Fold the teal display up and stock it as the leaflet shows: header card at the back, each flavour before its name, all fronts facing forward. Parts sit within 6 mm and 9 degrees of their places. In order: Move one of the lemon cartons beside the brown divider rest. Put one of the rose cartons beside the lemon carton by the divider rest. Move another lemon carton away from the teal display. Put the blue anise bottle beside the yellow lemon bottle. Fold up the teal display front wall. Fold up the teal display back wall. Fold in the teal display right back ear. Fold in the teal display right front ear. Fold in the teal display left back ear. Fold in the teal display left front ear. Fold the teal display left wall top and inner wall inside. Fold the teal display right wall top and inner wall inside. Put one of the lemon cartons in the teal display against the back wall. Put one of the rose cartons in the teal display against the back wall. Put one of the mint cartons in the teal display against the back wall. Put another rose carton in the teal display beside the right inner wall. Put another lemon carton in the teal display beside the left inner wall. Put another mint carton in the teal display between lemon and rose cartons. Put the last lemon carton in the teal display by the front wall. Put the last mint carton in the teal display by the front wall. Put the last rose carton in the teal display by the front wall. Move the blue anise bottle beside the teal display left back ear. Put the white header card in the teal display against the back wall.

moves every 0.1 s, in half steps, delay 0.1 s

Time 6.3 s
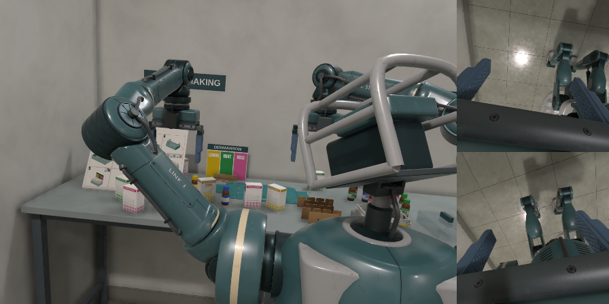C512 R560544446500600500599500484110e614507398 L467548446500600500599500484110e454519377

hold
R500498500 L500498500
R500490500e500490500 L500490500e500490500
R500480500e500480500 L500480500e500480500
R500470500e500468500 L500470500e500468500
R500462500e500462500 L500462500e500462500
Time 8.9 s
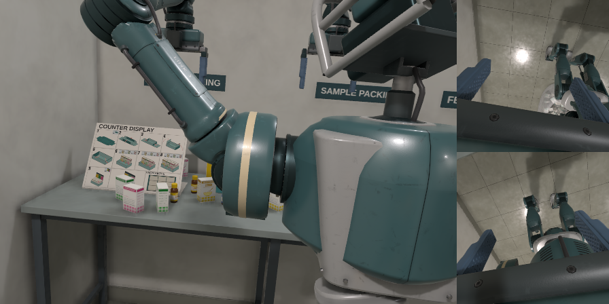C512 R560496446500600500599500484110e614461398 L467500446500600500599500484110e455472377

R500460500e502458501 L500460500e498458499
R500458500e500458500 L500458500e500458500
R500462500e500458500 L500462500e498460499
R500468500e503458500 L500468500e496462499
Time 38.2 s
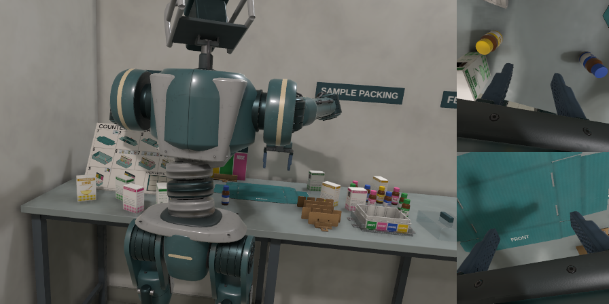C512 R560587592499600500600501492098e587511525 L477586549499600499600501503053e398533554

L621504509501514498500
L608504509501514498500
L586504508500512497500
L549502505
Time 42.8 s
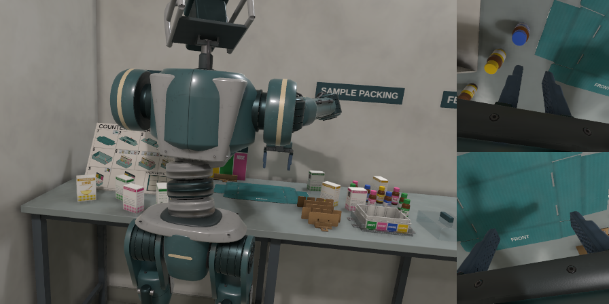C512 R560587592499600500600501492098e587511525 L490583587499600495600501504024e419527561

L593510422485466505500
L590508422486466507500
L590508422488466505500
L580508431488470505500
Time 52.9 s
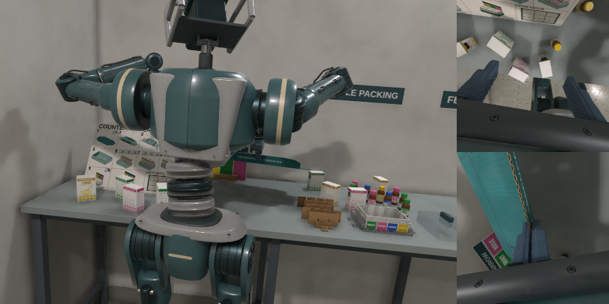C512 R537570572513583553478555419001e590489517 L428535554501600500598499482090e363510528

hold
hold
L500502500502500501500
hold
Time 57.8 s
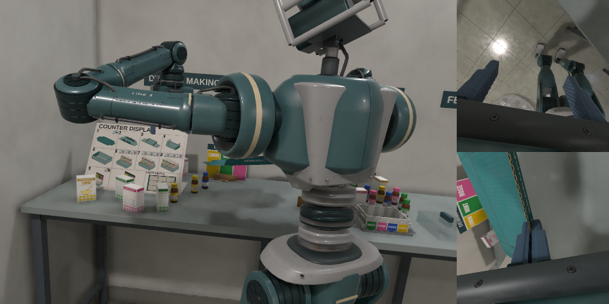C512 R540568548479581555528558424001e616488535 L460534470499600500591501541090e424510411

R455498396
R450498380e386492492
R453500386e385492483
R462500407500502500500
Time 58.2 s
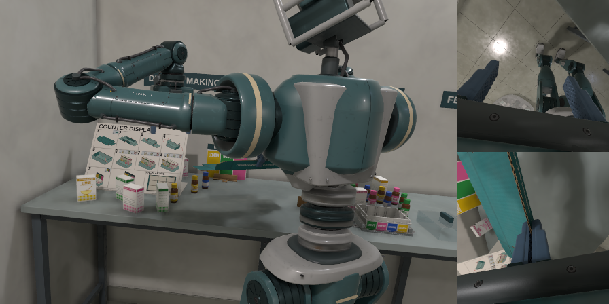C512 R530568526479581555528559424001e599487535 L460534470499600500591501541090e424510411

R477500446
R491500479
hold
R502500501
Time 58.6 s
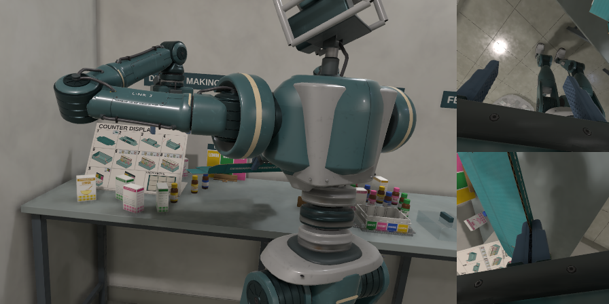C512 R526568516480581555527559424001e585487532 L460534470499600500591501541090e424510411

hold
hold
R500536506497496497500
R502576510491492495500
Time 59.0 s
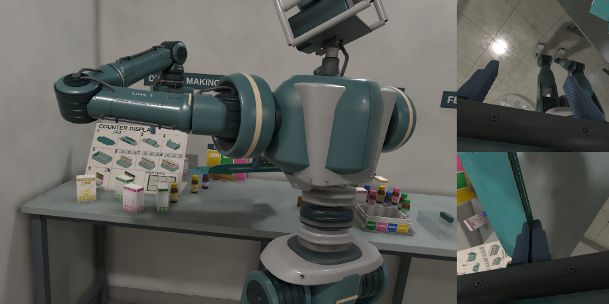C512 R526568516479581555528559424001e585487532 L460534470499600500591500541090e424510411

R507608514487488494500
R507618516487486494500e501568517
R507618514488486495500
R504606511490488497500
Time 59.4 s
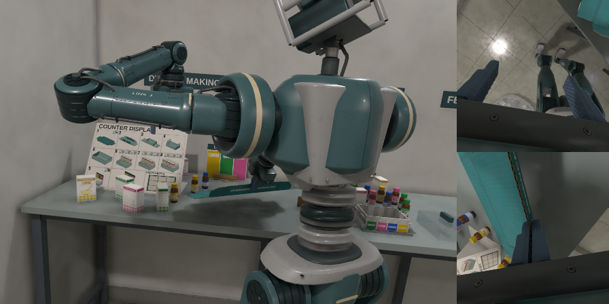C512 R527591520479586546537550422001e585500535 L460534470499600500591501541090e424510411

R505582510491492498500
R503558505494496498500
R502544501
R500538500500500500527
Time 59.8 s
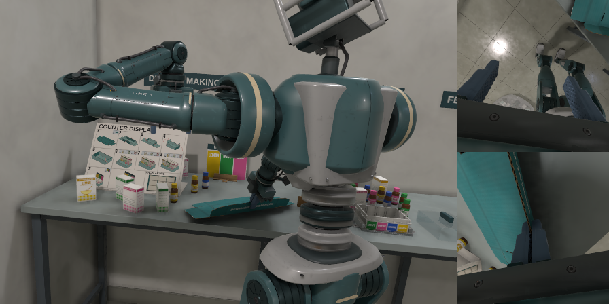C512 R528607521479589540542545421001e586511537 L460534470499600500591501541090e424509410

R500522500
hold
hold
hold
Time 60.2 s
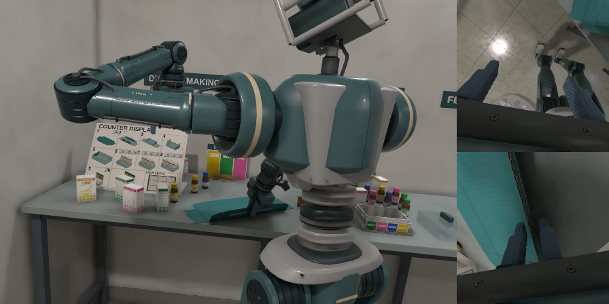C512 R528611521478589540542545421023e585516537 L460534470499600500591501541090e424509410

hold
R501494498e496490499 L502504504500500500508
R508470488e500472500 L518522526
R513446479498498499500 L535546548500498500500
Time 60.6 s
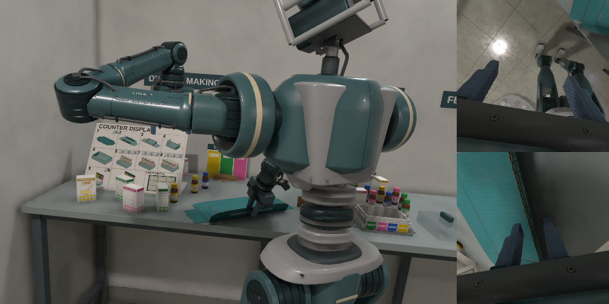C512 R528610521478589540541545421028e585515537 L461535470499600500591501542095e424510411

R510440498498490493500 L551564570
R502452531498478487472 L557574581500498500500
R493474573496464480500 L561580586500498500500
R486494606492454475500 L562580587
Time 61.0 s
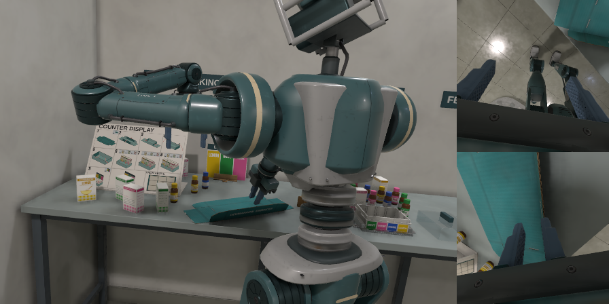C512 R530599523480591536553541426019e588504537 L471549485499600500590501543098e425513427

R482500616492452475500 L560576583501498498500
R480500612491452477500 L556572579501496498500
R481500605491452479500 L551570575
R482500603492452482500e515554513 L550568574e541526572
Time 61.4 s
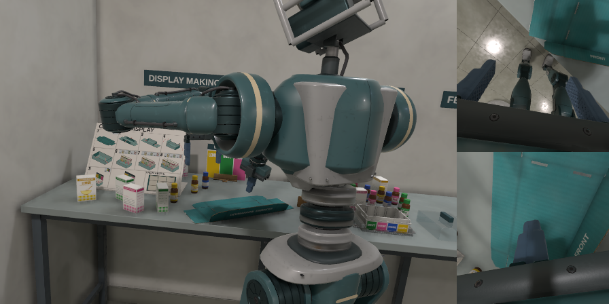C512 R527599544486596526578527443000e590497536 L482563500500600499590501544098e431521447

R484502602490454484500e521586515 L551566573502498501500
R488504606490454484500e501590508 L553566574
R488504603490454484500 L549568571503498500500
R488514585492462488500 L540564564
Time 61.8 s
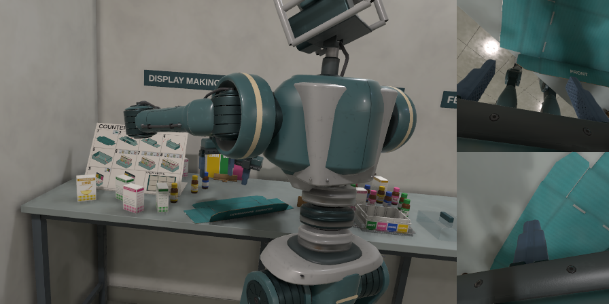C512 R523599568492599513596511474000e592512538 L495579518499600499589501545098e442527462

R488528563494470492500 L534560553501498498500
R491536553495474493500 L531558547
R494544537497482495500 L529576540
R497554519500490497500 L522602532
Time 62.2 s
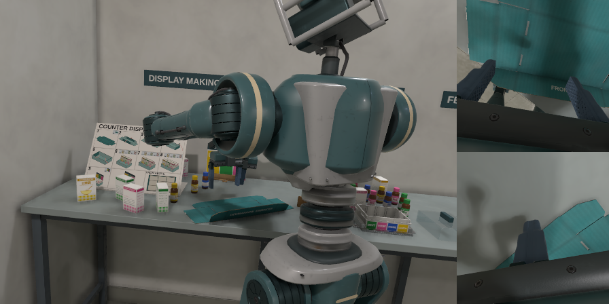C512 R521605581496600505600504495000e580524534 L502592529500600500589501546098e452533471

R500558506 L513606519502498501500
R500552503 L503588508e524536502
R499534502 L500568503e514524499
R497516500 L500556500
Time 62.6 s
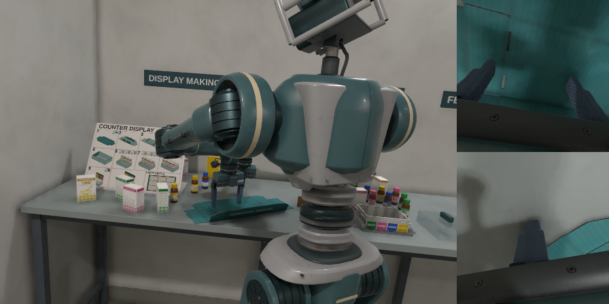C512 R521615583496600505600504497000e571535528 L505610532499600500588501547098e460542473

R499506502 L500538500
hold
hold
R509506489 L497518500
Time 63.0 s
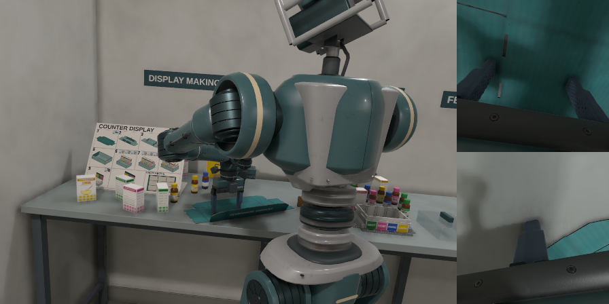C512 R521616582496600506600504497000e569537526 L505616532499600500588501547098e462545473

R520504477500502500500 L497518500499500502500
R527502468 L497520500497500503500
R523502473
R518502479
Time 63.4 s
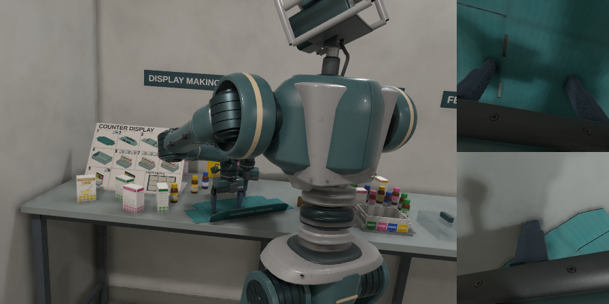C512 R524616578497600507600504496000e579532533 L505616532498600500588501547098e462545473

R510500488
R506498490
R504492493
R502488491
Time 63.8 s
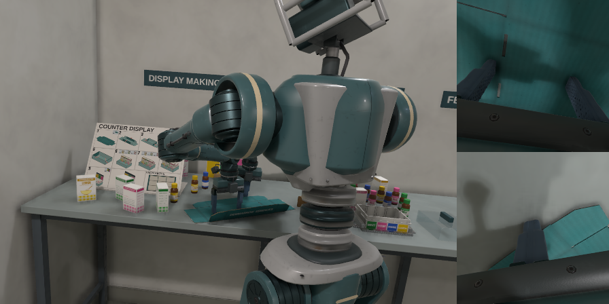C512 R526616576496600507600504496000e585529535 L505616532499600500589501546097e462545474

R502484491
R503482490
R505480488
R505484488
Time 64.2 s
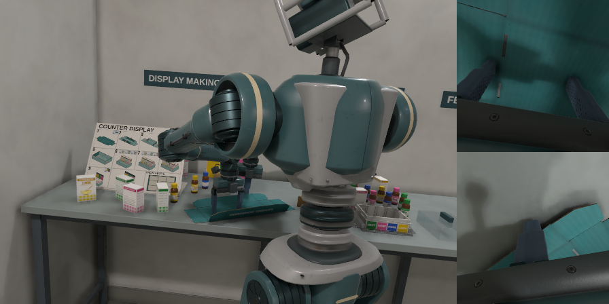C512 R527612575496600508600504496000e587526536 L505616532499600500589501545097e462545474

R496496505
R486510522
R484524525
R493534515
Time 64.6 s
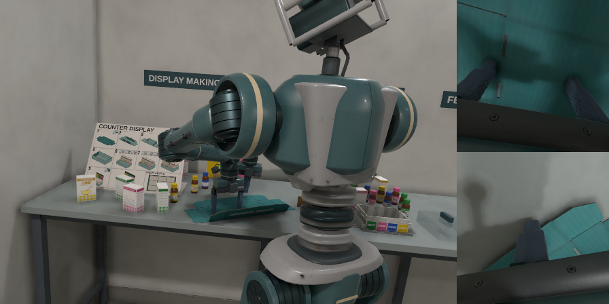C512 R526612577496600506600504496000e586526536 L505616532498600500589501545097e462545474

R504530495
R513514479
R514500478
R510492485
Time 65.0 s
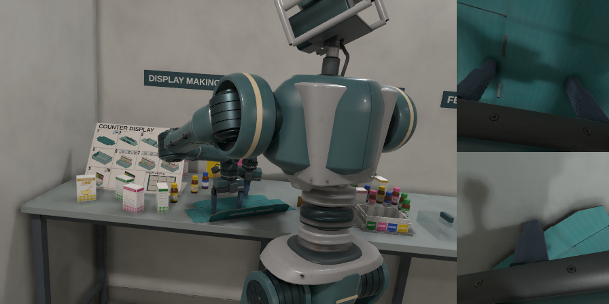C512 R526616576496600507600504496000e585529535 L505616532499600500589501545097e462545474

R508488488
R508484488
R507480485
R510478482
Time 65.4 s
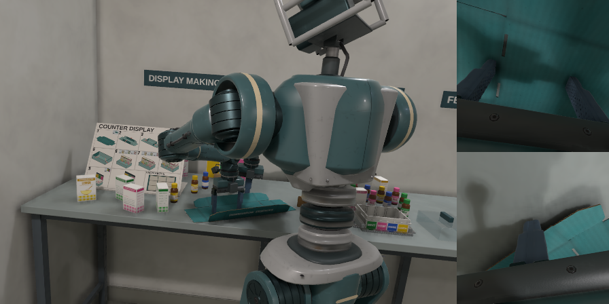C512 R528612574496600507600504496000e588525537 L505616532499600500589501545097e462545474

R514480478
R515482473497500500500e528472508
R520486467488500508500e546478508
R524492460479500519500
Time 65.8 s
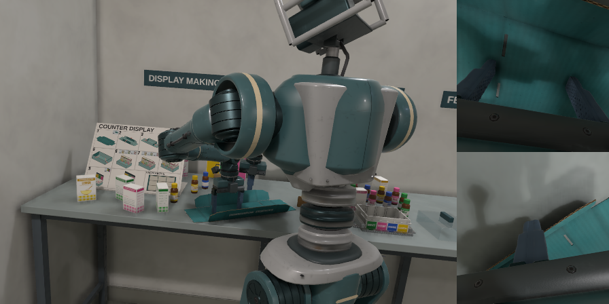C512 R530607569495600507600505497000e593520538 L505616532499600500589501545097e462545474

R526502457474498525500
R526510457474498525500
R523514464479500521500
R518518473487500515500
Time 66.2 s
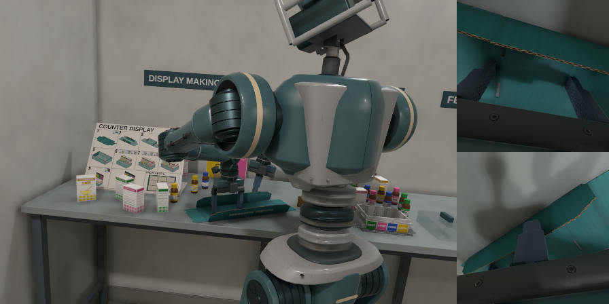C512 R535607560477597490597522495000e608521539 L505616532499600500589501545097e462545474

R511516484493500508500
R505508494496498502500
R505484512498498496500
R508456531502500491500
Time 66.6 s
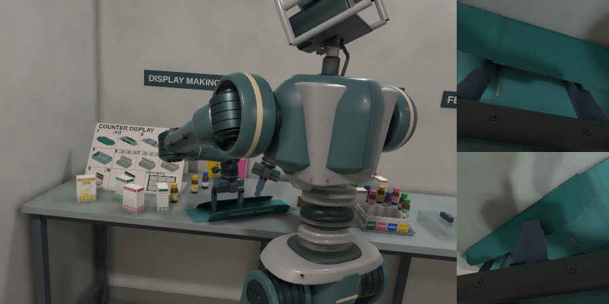C512 R536608558472595486596527494000e614524539 L505616532499600500589501545097e462545474

R512452560510500482500
R518466587518500473500
R520484599523500467500
R522496598523500467500
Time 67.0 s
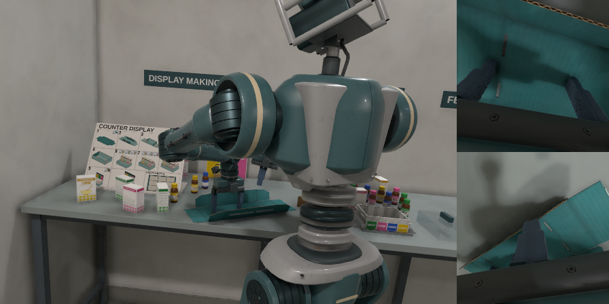C512 R540600571486599495599513496000e609518539 L505616532498600500589501545097e462545474

R513500564514500478500
R505502528506500490500
hold
hold
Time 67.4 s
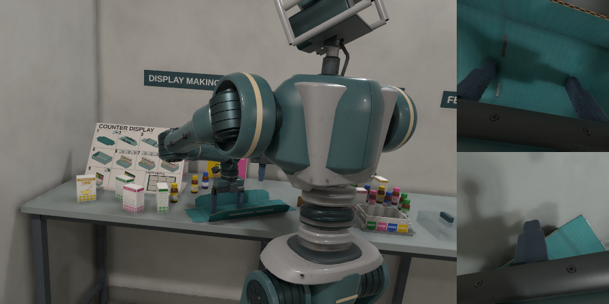C512 R542599582500600504600500497000e599518539 L505616532498600500589501545097e462545474

hold
hold
R499504504
R498506506
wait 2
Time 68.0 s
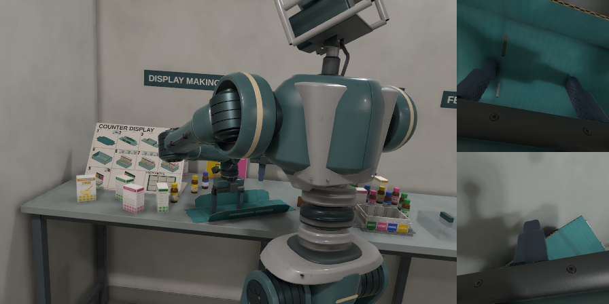C512 R542599582500600504600500497000e599518539 L505616532498600500589501545097e462545474

hold
R512544492500506500500
R524580478497510500500e511528499
R530582462488508495500
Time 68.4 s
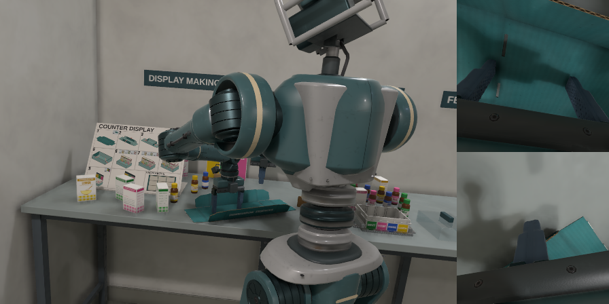C512 R544605581500600504600500494000e599519539 L505616532498600500589501545097e462545474

R525554453481502492500
R523530449479500490500
R520512449481500492500
R516508448487500494500
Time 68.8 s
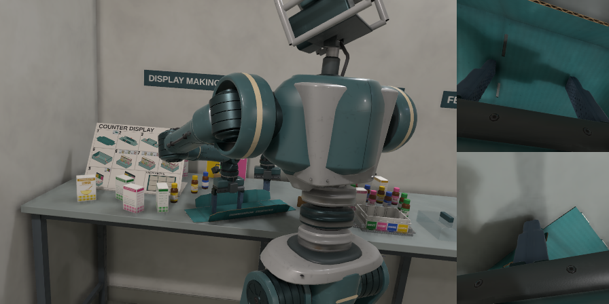C512 R549614571505600492600494492000e601524539 L505616532498600500589501545097e462545474

R509508447494500500500 L494520500497496503500
R498502451501500508500
R486500449504500517500
R471502451506502526500
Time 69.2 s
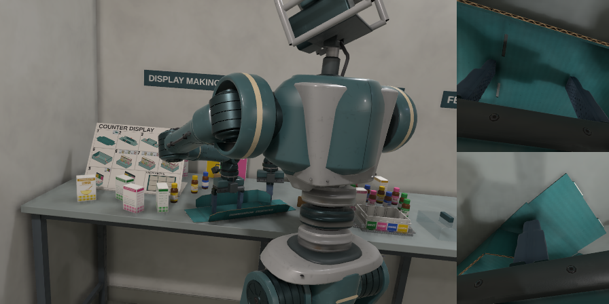C512 R550615560502599489600497492000e606523539 L505616532499600500589501545097e462545474

R457500458507502532500
R447500473501502530500
R445502487495500522500
R463502497494500513500
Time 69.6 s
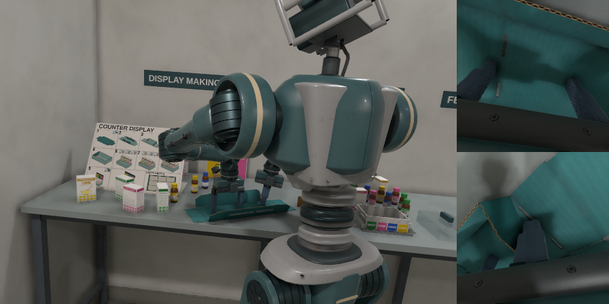C512 R541615552482598492598517491000e613522539 L505616532498600500589501545097e462545474

hold
hold
hold
R496504505
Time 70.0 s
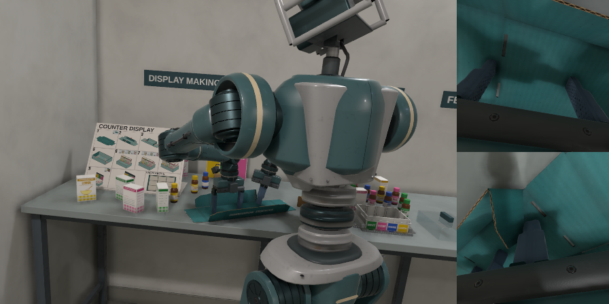C512 R538614551478597490597521491000e613524539 L505616532499600500589501545097e462545474

R498500506498500499500
R530484508505500488500e509470502
R569464506511500475500e527442502
R589448495513500472500e540434500
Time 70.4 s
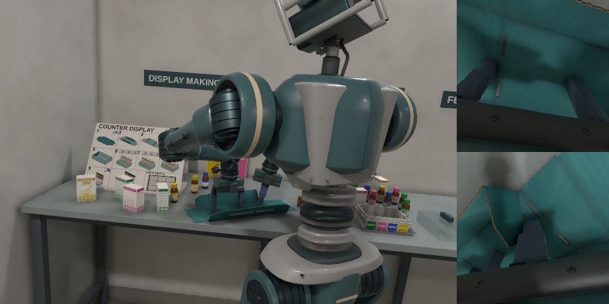C512 R542612552484598493598516491000e613522539 L505616532499600500589501545097e462545474

R589444473509500474500e548440493
R582450444504500480500e557448488
R575464419497500485500
R568488403491500489500e561498484
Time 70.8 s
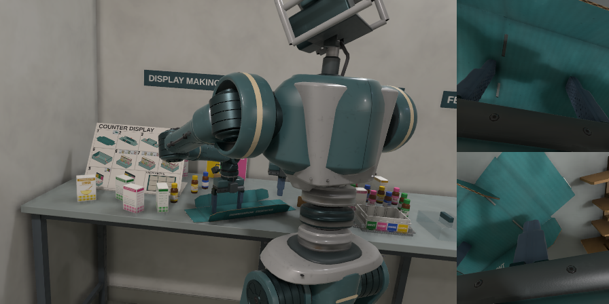C512 R560601544500600499600500492000e623510538 L505616532499600500589501545097e462545474

R558516405488500492500e549520486
R535554441495500496500e517538496
R507580485506500502500e497554500 Le504506501
R486570525515500507500e494556500
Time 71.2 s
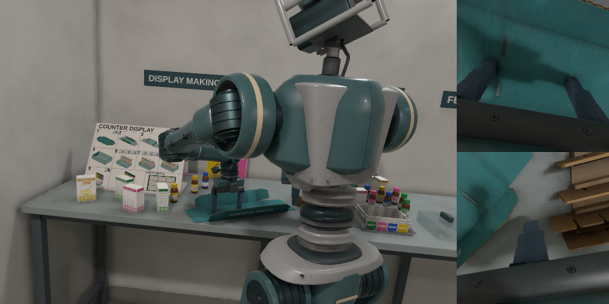C512 R570607528504600496600496492000e632512535 L505616532498600500589501545097e462545474

R477542549522500511500
R472518557522500511500
R472506555518500510500
R467510551510500506500
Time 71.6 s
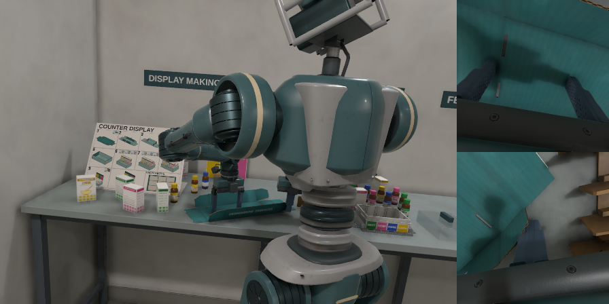C512 R566614535497600509600504492000e631520535 L505616533498600500589501546097e462545474

R466512542500500503500
R457510532490498502500
R448502527484498507500
R441500513475500510500
